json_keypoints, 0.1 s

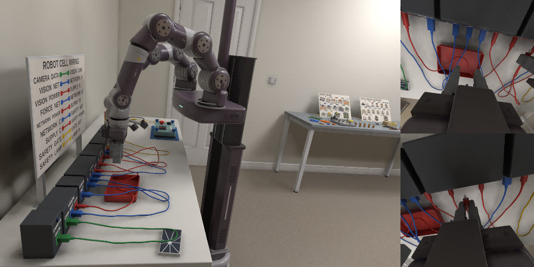R 444 92 872, 0 0 -100, -21 -98 0, 11. L 438 260 927, 1 -1 -100, -21 -98 1, 35. Base. Camera 501 1165 1322, -37 -88 -29, -93 35 12
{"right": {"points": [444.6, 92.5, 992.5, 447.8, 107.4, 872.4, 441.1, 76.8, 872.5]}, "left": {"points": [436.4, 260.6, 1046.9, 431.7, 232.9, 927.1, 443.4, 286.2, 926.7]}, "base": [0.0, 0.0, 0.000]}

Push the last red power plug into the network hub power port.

{"right": {"points": [451.6, 90.3, 974.6, 454.6, 100.4, 854.6, 450.3, 80.9, 854.5]}, "left": {"points": [412.3, 293.3, 1063.4, 406.2, 266.0, 943.5, 417.9, 319.4, 943.3]}, "base": [0.2, -0.1, 0.000]}
